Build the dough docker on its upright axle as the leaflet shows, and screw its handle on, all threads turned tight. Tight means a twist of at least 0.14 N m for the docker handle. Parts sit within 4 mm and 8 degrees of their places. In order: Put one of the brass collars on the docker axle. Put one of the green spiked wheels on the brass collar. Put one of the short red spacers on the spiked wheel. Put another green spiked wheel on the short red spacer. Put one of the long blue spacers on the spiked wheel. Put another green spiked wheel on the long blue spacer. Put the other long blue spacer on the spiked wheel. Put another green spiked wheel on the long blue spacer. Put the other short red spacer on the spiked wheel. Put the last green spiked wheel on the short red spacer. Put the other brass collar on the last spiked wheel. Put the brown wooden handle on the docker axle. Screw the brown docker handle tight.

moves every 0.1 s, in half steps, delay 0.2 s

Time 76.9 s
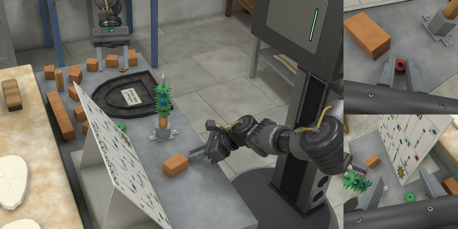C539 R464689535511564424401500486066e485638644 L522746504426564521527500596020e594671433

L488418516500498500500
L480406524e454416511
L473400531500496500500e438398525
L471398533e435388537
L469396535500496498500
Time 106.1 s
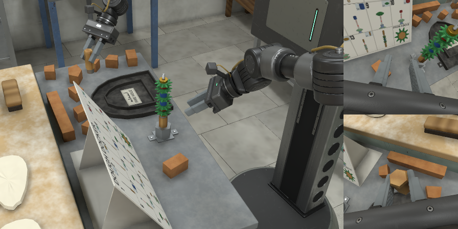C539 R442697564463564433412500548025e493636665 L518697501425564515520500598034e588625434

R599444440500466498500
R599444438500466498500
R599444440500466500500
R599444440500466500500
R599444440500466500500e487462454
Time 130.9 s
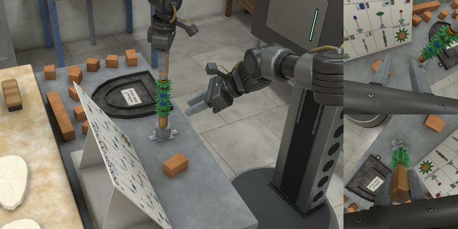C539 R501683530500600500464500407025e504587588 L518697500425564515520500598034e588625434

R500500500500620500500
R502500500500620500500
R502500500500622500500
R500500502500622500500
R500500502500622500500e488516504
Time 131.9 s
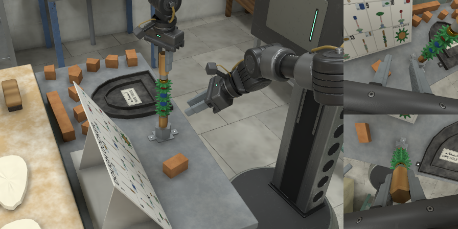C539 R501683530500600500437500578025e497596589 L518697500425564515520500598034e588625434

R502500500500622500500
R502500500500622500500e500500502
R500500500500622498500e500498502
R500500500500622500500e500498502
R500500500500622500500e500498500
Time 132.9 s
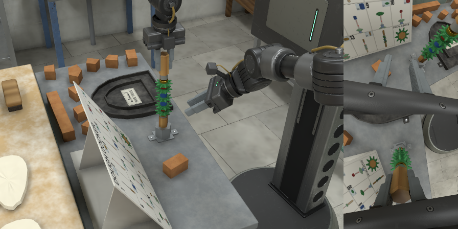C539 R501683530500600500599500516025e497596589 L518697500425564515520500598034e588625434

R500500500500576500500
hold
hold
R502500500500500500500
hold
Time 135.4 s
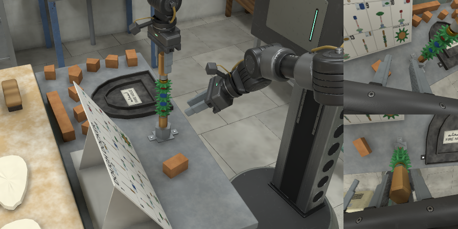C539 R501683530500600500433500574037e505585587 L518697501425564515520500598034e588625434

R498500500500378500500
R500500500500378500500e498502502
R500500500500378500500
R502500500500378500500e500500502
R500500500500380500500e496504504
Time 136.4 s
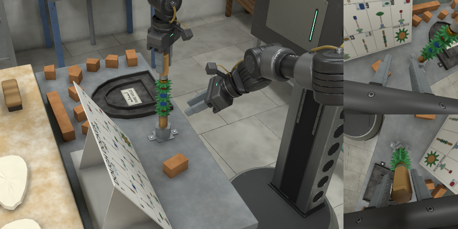C539 R501683530500600500470500405037e505586588 L518697501425564515520500598034e588625434

R502500500500476500500
R500500500500518500500
R500500500500544500500
R500500502500572500500
R500500502500596500492
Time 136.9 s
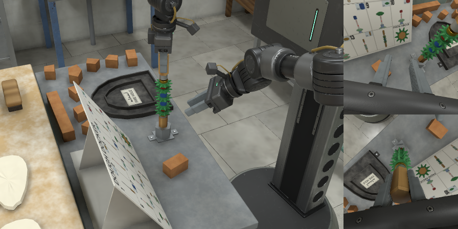C539 R501683530500600500492500400025e506585587 L518697500425564515520500598034e588625434

R500500500500608500500
R500500500500610500500
R500500500500610500500
R500500502500610500500
R500500502500610500500e490514502
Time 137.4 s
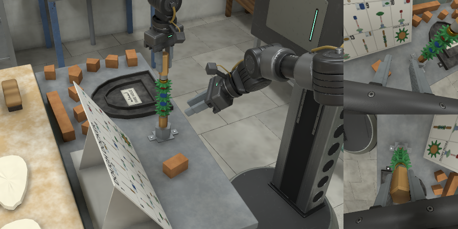C539 R501683530500600500415500447025e501590589 L518697500425564515520500598034e588625434

R500500502500610500500
R502500500500608500500
R502500500500610500500
R500500500500610498500
R500500500500610498500e492514502
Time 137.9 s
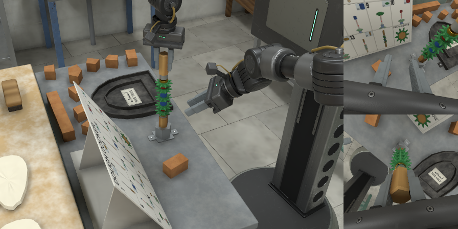C539 R501683530500600500407500538025e498594589 L518697500425564515520500598034e588625434

R500500500500610498500
R502500500500610500500e502498500
R502500500500610500500
R502500500500610500500e498502500
R500500500500610498500e502496500
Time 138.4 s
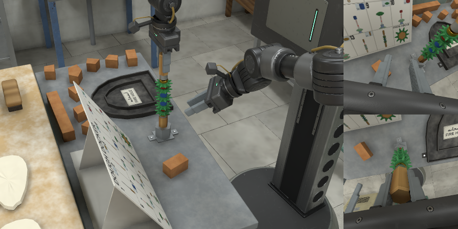C539 R501683530500600500476500597025e497596589 L518697501425564515520500598034e588625434

R500500500500610498500
R502500500500610500500e498504502
R502500500500602500500e498504502
R500500500500568498500
hold
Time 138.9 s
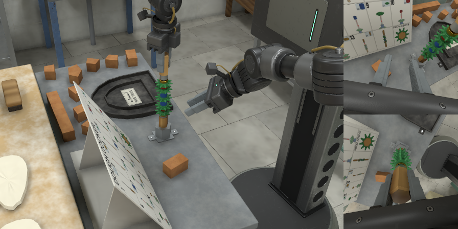C539 R501684530500600500564500577025e497597589 L518697500425564515520500598034e588625434

R502500500500506500500
R502500500
hold
hold
R500500500500526500500
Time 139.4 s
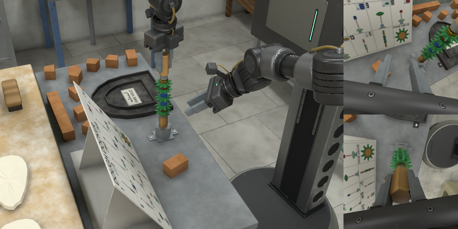C539 R501684530500600500573500568025e497597589 L518697500425564515520500598034e588625434

R500500500498552500500e498500502
R500500500498566498500e504490502
R500500500500568500500
R502500500500566500500
R502500500500562500500e496506502
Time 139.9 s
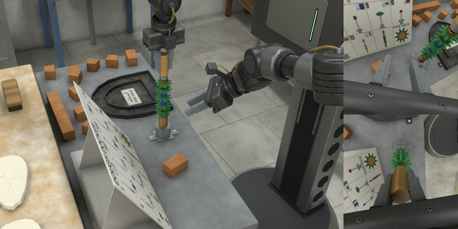C539 R501684530500600500594500534025e497596589 L518697501425564515520500598034e588625434

R500500500500542500500
hold
hold
R500500500500502500500
hold
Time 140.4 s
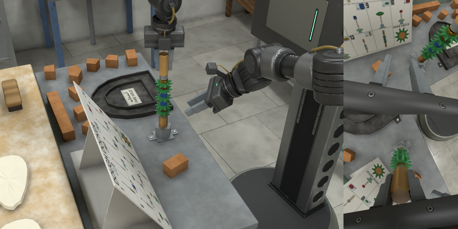C539 R501684530500600500600500506025e497597589 L518697500425564515520500598034e588625434

R500500500500506500500
R500500500500510500500
R500500500500516500500
R500500500500518500500
R500500500500516500500
R500500500500500500500
hold
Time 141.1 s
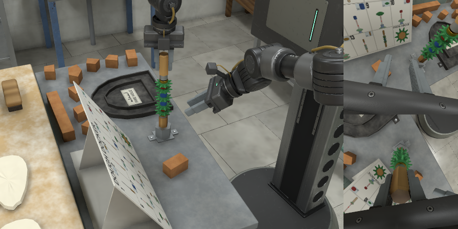C539 R501684530500600500600500498026e496597589 L518697500425564515520500598034e588625434

hold
hold
hold
R500500500500500500518
hold
hold
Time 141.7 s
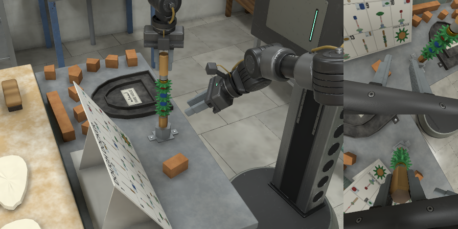C539 R501684530500600500600500499031e496597589 L518697500425564515520500598034e588625434

hold
R502498500
R502488500e508484502
R500472500e518466504
R500448500e526452509
R502428502e530448513
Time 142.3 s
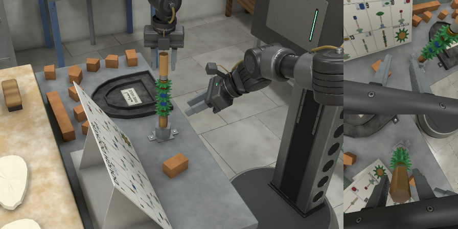C539 R501682530500600500600500499044e498594590 L518697500425564515520500598034e588625434

R512420514e530448523
R525424531e535440537
R539440547e529444551
R547460559e517460558
R545478553
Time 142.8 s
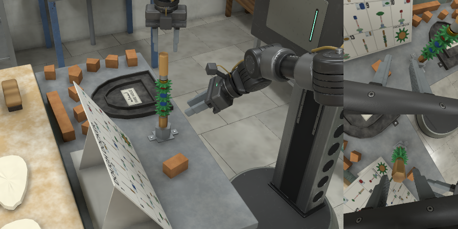C539 R504665533500600500600500499044e506581597 L518697500425564515520500598034e588625434

R531488541
R518494520
R508498508
hold
hold
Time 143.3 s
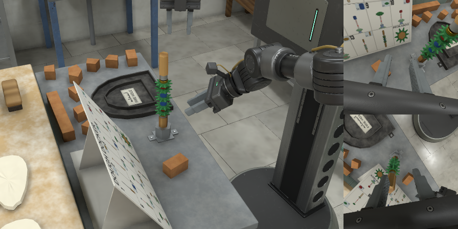C539 R512661543500600500600500499044e506577605 L518697501425564515520500598034e588625434

hold
hold
hold
hold
hold
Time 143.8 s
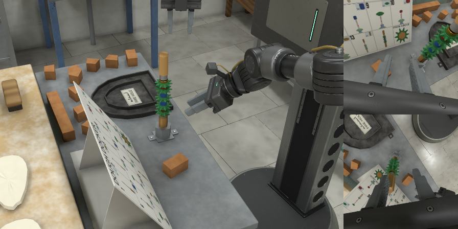C539 R512661543500600500600500499044e506578605 L518697501425564515520500598034e588625434

hold
hold
hold
hold
hold
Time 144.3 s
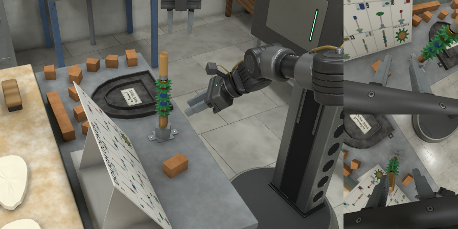C539 R512661543500600500600500499044e506578605 L518697500425564515520500598034e588625434

done
